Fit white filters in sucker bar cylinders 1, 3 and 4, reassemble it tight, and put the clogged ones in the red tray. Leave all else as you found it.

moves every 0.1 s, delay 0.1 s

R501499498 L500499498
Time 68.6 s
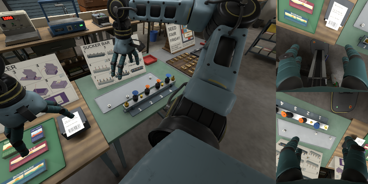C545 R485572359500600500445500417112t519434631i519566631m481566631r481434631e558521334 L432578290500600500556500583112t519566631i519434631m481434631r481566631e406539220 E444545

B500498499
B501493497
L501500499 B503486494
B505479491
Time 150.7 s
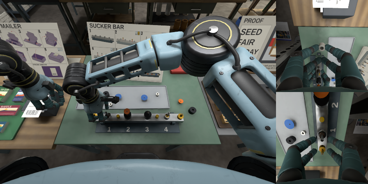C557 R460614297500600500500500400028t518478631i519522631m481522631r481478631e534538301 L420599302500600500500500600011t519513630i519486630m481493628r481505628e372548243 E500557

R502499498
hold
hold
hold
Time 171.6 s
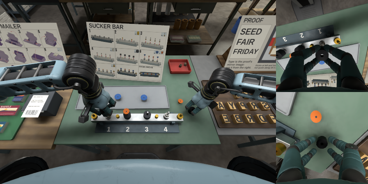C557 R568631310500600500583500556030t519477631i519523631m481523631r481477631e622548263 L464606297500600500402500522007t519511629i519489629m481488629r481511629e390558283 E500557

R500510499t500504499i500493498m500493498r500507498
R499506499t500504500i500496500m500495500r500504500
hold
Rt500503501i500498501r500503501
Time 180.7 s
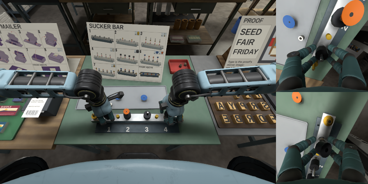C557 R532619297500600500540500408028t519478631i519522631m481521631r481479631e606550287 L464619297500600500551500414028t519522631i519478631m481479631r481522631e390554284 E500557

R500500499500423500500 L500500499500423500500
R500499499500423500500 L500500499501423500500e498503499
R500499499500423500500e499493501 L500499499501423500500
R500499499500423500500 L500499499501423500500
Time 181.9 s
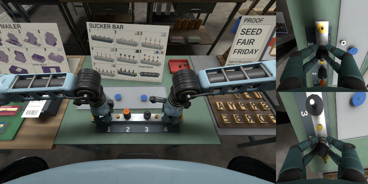C557 R532619297500600500493500600018t519483631i519517631m481515631r481483631e605545288 L465619297500600500480500598015t519515632i519484631m481485631r481516631e389560283 E500557

R500499499500432500500t500502500i500496499m500496499r500504499 L500500498500432500500t500492496i500510495m500511495r500490496
R500500499500473500500t500505498i500491497m500491497r500509497 L500499499500473500500t500490496i500515494m500515494r500485494
R500500499500521500500t500509496i500486494m500485493r500514494 L500499499500521500500i500512495
R500500499500557500500t500509496i500486494m500485493r500514494e501502500 L500499499500556500500m500512495
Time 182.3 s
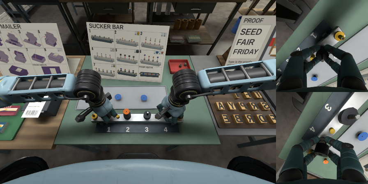C557 R531619297500600500435500576010t519487630i519513630m481511630r481487630e605544288 L464619297500600500426500567009t519513630i519488629m481487630r481514630e389561282 E500557

R500500499500572500500t500505498i500492496m500491496r500509496 L500499498500572500500t500494497i500509496m500510495r500489495
R500500499500576500500i500496498 L501499498500576500500t499493497i500511495m500511495r500487494e501492503
R500499499500576500500t500502500i500497500m500494498r500506498 L501499498500577500500
R501499498500577500500i500498500m500495498r500505498 L501499499500577500500
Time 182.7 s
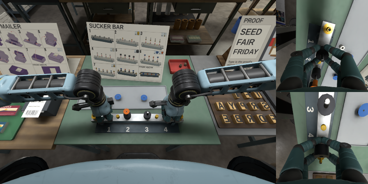C557 R532619297500600500502500600000t519492628i519505627m481505628r481493628e605545288 L465619297500600500488500599008t519512630i519488629m481488630r481514630e390560283 E500557

R501500498500577500500t500501500i500498500m500496499r500505499e502503499 L501499499500577500500
R501500498501577500500i500499500m500497499r500503499 L501499498500577500500
R500500499501577500500t500499501i500501501m500499500r500501500 L501499498500577500500e500493502
R500499499500577500500t500498501i500502501m500500501r500500501 L501499498500577500500
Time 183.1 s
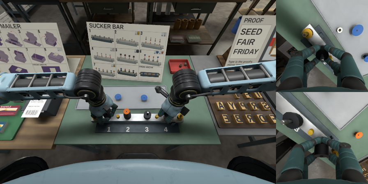C557 R532619297500600500585500552000t519492629i519506628m481506629r481493629e606546287 L464619297500600499578500563008t519512630i519488629m481488629r481513630e390557283 E500557

R501500499500577500500t500498501i500503501m500501501r500499501 L501499498500578500500
R501500498500577500500t500498501i500503501m500502501r500498501e499504500 L501499498500578500500
R501500499501577500500 L501499498500577500500
R500500499500577500500i500502501m500504501r500498501 L501499498500577500500
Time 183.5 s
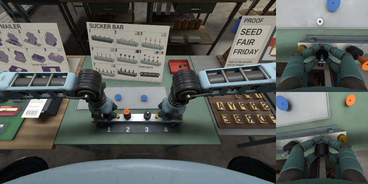C557 R532619297500600500594500465004t519489630i519509630m481507630r481491630e606548287 L464619297499600500598500478008t519512630i519488629m481488630r481513630e390556284 E500557

R500500498500577500500i500502501 L501499498500577500500e501493502
R500500498500577500500t500499501 L501499498499577500500
R500499499500577500500t500498501i500503501m500503501r500497501e499502501 L501499498499577500500
R500500499500577500500 L500499498499577500500
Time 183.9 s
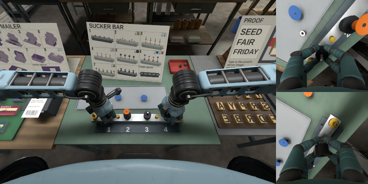C557 R532619297500600500531500405006t519488631i519511630m481511631r481489631e606550287 L465619297499600500544500410008t519512629i519488629m481488630r481513629e390554284 E500557

R500500499500577500500 L500499498500578500500
R500500498500577500500r500499500 L500499498500578500500e501494501
R500499499500577500500t500495500i500506500m500506500r500494500 L500499498500577500500t500496498i500509496m500509496r500491496
R500499499500577500500t500491500i500509500m500509500r500491500e500503500 L500499498500577500500t500499500i500503499m500503499r500497499
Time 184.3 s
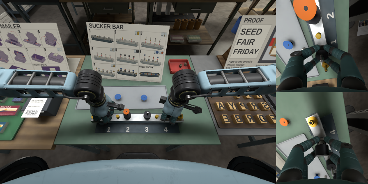C557 R531619297500600500455500411009t519487631i519513631m481512631r481487631e606551287 L464619297500600500467500406008t519511629i519488629m481488630r481513629e390553284 E500557

R500500499500573500500 L500499498500573500500t500501500i500499500m500499500r500501500
R500500499500552500500 L500499498500552500500t500503500i500497500m500497500r500503500
R500500498500528500500 L500499498500528501500t500505500i500495500m500495500r500505500
hold
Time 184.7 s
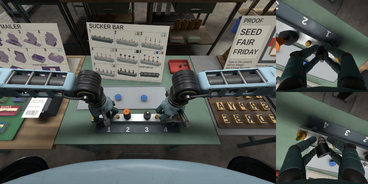C557 R531619297500600500404500472026t519479631i519521631m481520631r481479631e606552287 L464620297501600501408501460012t519513630i519485630m481486630r481515630e390551284 E500557

L501499499
Li500499500r500499500
R500500499500500500500 L500499499500500500500m500499500r500499500
Lt500501500
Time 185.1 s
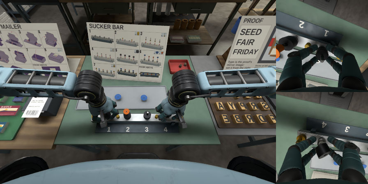C557 R531619297500600500402500481027t519478631i519522631m481521631r481478631e606553287 L465619297500600500405500468019t519517630i519482630m481482630r481518630e390551285 E500557

L500500499t500502500i500499500r500501500
R500499499500487500500 L500500499500487500500m500499500
R501499499500463500500 L500500499500463500500t500502501i500498501m500498501r500502501
R501499499500441500500e499494501 L500500499500441500500t500502501i500498501r500502501
R500500499500428500500 L500500499500428500500i500498501m500498501r500502501e500503500
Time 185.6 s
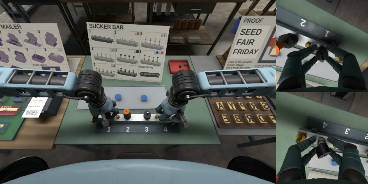C557 R531619297500600500406500467027t519478631i519522631m481521631r481478631e606553287 L465619297500600500411500455022t519519630i519481630m481481630r481519630e390552285 E500557

R500500499500424500500 L500500499500424500500t499502501i500498501
R500499499500423500500 L500499499501423500500r500501500
R500499499500423500500 L500499499501423500500r500501500
R500499499500423500500 L500499499501423500500
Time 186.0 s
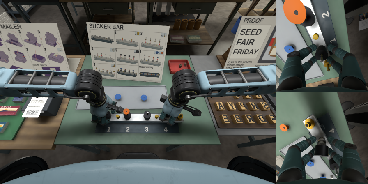C557 R532619297500600500474500404027t519478631i519522631m481521631r481478631e606550287 L465619297499600500487500401027t518522631i519479631m481479631r481521631e390554285 E500557

R500500499500423500500e498495502 L500500499501423499500e498503498
R500500499500423500500 L500500499501423499500
R500500499500423500500 L500500499501423500500
R500499499500423500500 L500499499500423500500
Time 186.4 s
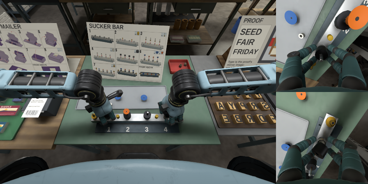C557 R532619297500600500559500419027t519478631i519522631m481521631r481478631e606549287 L465619297500600500569500428027t518522632i519479631m481479631r481521631e390555284 E500557

R500499499500423500500e499495501 L500500499500423500500
R500499499500423501500 L500500499500423500500
R500500499500423501500 L500500499500424500500e499503499
R500499499500424500500 L500499499501424500500
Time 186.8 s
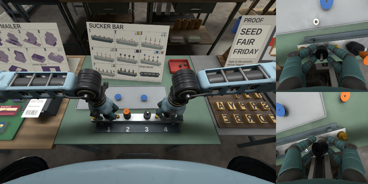C557 R532619297500600500600500496027t519478631i519522631m481521631r481478631e605547288 L465619297500600499600500509027t518522632i519479631m481479631r481521631e390557284 E500557

R500500499500423500500e497494502 L500499499501423500500
R500500499500423500500 L500500499500423500500
R500500499500423500500t500506500i500495500m500494500r500506500 L500500499500423500500t500494500i500505500m500505500r500496500
R500499499500423500500 L500500499500423500500
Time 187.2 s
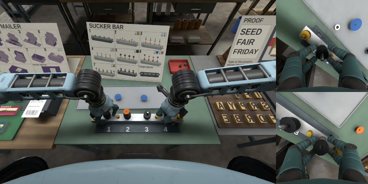C557 R531619297500600500574500568027t519478631i519522631m481521631r481478631e605546288 L465619297500600500564500577027t518522632i519479631m481479631r481521631e389558283 E500557

R500499499500423500500t500506500i500495500r500506500e499495500 L500499499500423500500t500494500i500505500m500505500r500496500e501505499
R500500499500423500500t500505500i500495500m500495500r500505500 L500500499500423500500i500505500m500505500r500496500
R500500499500423500500t500502499i500497499m500497499r500503499 L500500499500423500500t500500499i500504500r500496500
R500499499500423500500t500506498i500492497m500491497r500509497e500496500 L500500499500423500500t500497499i500502499m500502499r500499500
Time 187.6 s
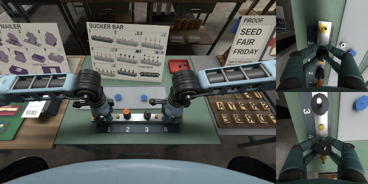C557 R532619297500600500493500600015t519485631i519516631m481515631r481484631e605545288 L464619297500600500480500598016t518516632i519484631m481484631r481517631e389560283 E500557

R500499499499450500500t500501500i500498500m500499500r500501500 L501500498500450500500t500493498i500507497m500507497r500494498
R500500499499498500500 L500499499500497500500t500489496i500512494m500513494r500488495
R500500499500541500500 L500500499500541500500t500489496i500514494m500515494r500486494e501493502
R501500499500566500500 L500499499500566500500t500491496i500511495m500512495r500488495
